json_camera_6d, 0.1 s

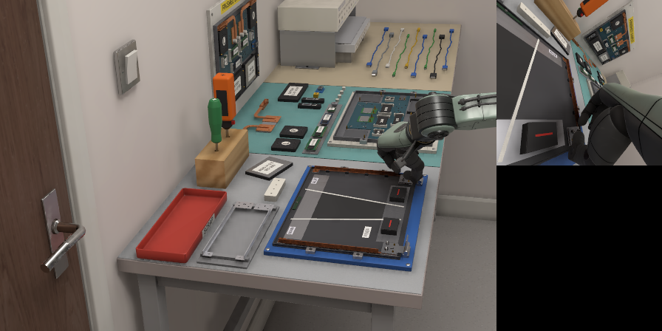R 347 20 1680, 31 69 66, -55 -44 71, 4, tips 22 40 129, 24 73 130, 8 53 90, -13 48 80. Base. Camera 753, -5 -91 -42
{"arm": {"position": [0.347, 0.020, 1.680], "rotation": [-0.780, 0.579, -0.239, -0.545, -0.440, 0.714], "gripper": 0.004, "thumb": [0.022, 0.040, 0.129], "index": [0.024, 0.073, 0.130], "middle": [0.008, 0.053, 0.090], "ring": [-0.013, 0.048, 0.080]}, "base": [0.000, 0.000, 0.000]}

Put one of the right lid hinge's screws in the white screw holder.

{"arm": {"position": [0.347, 0.024, 1.682], "rotation": [-0.780, 0.577, -0.241, -0.545, -0.439, 0.715], "gripper": 0.004, "thumb": [0.022, 0.040, 0.129], "index": [0.023, 0.073, 0.131], "middle": [0.008, 0.053, 0.090], "ring": [-0.014, 0.048, 0.079]}, "base": [0.000, 0.000, 0.000]}
